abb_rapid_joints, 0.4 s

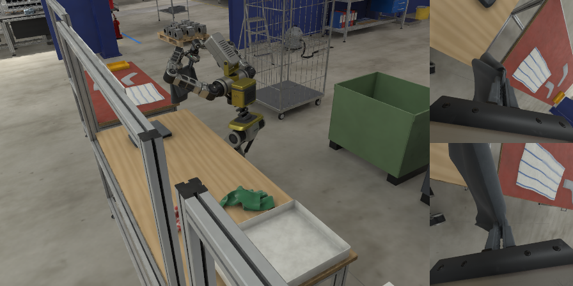R joints 123 17 -90 84 -83 92 -27, 494 -27 1127, 43 3 -90, 90 7 43, 7. L joints 127 42 -94 99 -81 95 -29, 474 182 1127, 42 4 -91, 90 7 42, 7. Torso joints 333. Base. Camera -1443 1827 1977, 58 -63 -51, -76 -65 -6
T_ROB_R: MoveAbsJ [122.5,17.0,-89.6,83.6,-82.6,91.6,-26.9], vmax, fine, tool0;
T_ROB_R: g_MoveTo 6.9;
T_ROB_L: MoveAbsJ [127.1,41.9,-93.8,99.3,-81.5,94.5,-28.9], vmax, fine, tool0;
T_ROB_L: g_MoveTo 7.0;
Set_torso [333.0];
Set_base [0.0,0.0,0.0];

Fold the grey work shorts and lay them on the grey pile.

T_ROB_R: MoveAbsJ [122.5,16.9,-89.4,83.5,-82.5,91.6,-27.3], vmax, fine, tool0;
T_ROB_R: g_MoveTo 5.3;
T_ROB_L: MoveAbsJ [127.2,42.1,-93.7,99.4,-81.5,94.7,-29.1], vmax, fine, tool0;
T_ROB_L: g_MoveTo 5.5;
Set_base [16.1,0.5,8.2];
